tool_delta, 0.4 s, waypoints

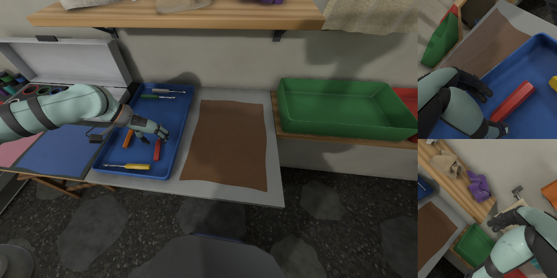R 124 -89 102, 0 100 0, 14 0 99, 81, tips 13 -10 103, 18 89 104, 3 90 105. L -194 417 271, 0 100 0, -100 0 -7, 42, tips 13 -12 105, 18 -67 105, 4 -67 105. Base. Head 9 41. Camera 455, -3 83 55, 100 4 0

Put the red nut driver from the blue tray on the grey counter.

R500500500500500500500 L503498518500500500501t500500500i500499500m500500500 B500500500 E499500
